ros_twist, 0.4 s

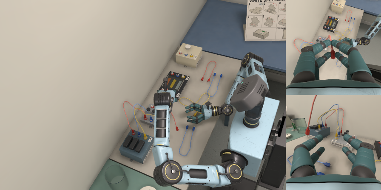R 411 -154 109, 87 50 0, 50 -87 -1, 49, tips 18 -33 131, 19 32 131, -19 32 131, -19 -32 131. L 458 -23 421, 23 -66 -72, -94 -33 1, 0, tips 19 2 130, 19 -14 130, -19 -13 130, -19 11 130. Base. Camera -11 815 1615, 38 -51 -77, -88 -45 -13

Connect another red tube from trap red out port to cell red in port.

right_twist: {linear: {x: 0.000, y: -0.001, z: 0.000}, angular: {x: 0.00, y: 0.00, z: 0.00}}
right_gripper: {position: 0.049}
right_thumb: {thumb_x: 0.000, thumb_y: 0.000, thumb_z: 0.000}
right_index: {index_x: 0.000, index_y: 0.000, index_z: 0.000}
right_middle: {middle_x: 0.000, middle_y: 0.000, middle_z: 0.000}
right_ring: {ring_x: 0.000, ring_y: 0.000, ring_z: 0.000}
left_twist: {linear: {x: 0.035, y: -0.047, z: -0.001}, angular: {x: 0.00, y: 0.00, z: 0.00}}
left_gripper: {position: 0.000}
left_thumb: {thumb_x: 0.000, thumb_y: 0.000, thumb_z: 0.000}
left_index: {index_x: 0.000, index_y: 0.000, index_z: 0.000}
left_middle: {middle_x: 0.000, middle_y: 0.000, middle_z: 0.000}
left_ring: {ring_x: 0.000, ring_y: 0.000, ring_z: 0.000}
cmd_vel: {linear: {x: 0.000, y: 0.000}, angular: {z: 0.000}}
